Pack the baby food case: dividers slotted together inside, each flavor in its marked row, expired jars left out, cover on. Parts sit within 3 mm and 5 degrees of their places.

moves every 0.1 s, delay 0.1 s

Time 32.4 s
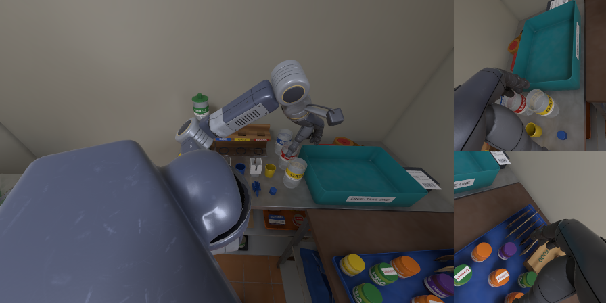C542 R626598270500600500593500537096t515488623i521606624m504606625r487607622l472604602e589591189 L553582345500600500413500450096t515512623i521394624m504394625r487393622l472396602e470576349 E568541

B549538558
B546535555
B543533551
B539530546
B535526541
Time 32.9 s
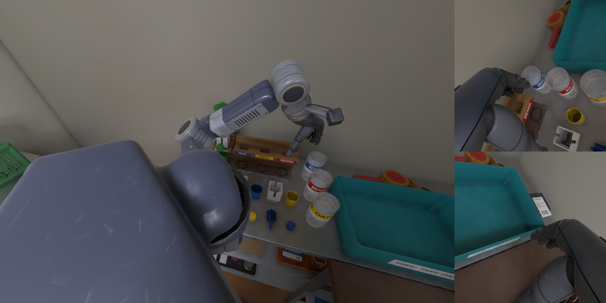C542 R626598269500600500593500537096t515488623i521606624m504606625r487607622l472604602e590591191 L553582345500600500413500450096t515512623i521394624m504394625r487393622l472396602e469576349 E568541

B530522535
B525518529
B519514523
B513509516
B508505509
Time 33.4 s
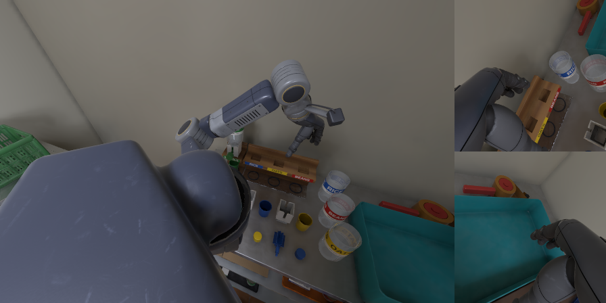C542 R626598269500600500593500537096t515488623i521606624m504606625r487607622l472604602e591591193 L553582345500600500413500450096t515512623i521394624m504394625r487393622l472396602e469576350 E568541

hold
hold
hold
hold
hold
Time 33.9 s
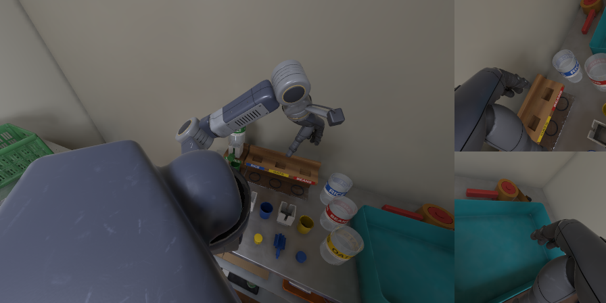C542 R626598270500600500593500537096t515488623i521606624m504606625r487607622l472604602e593591195 L553582345500600500413500450096t515512623i521394624m504394625r487393622l472396602e469576352 E568541

hold
R500504498e500504500 L500503499e501504500
R499511497e500512500 L499510497e501511500
R499517497e500518500 L499517497e501518500
R499519499e500519501 L499519498e501520500
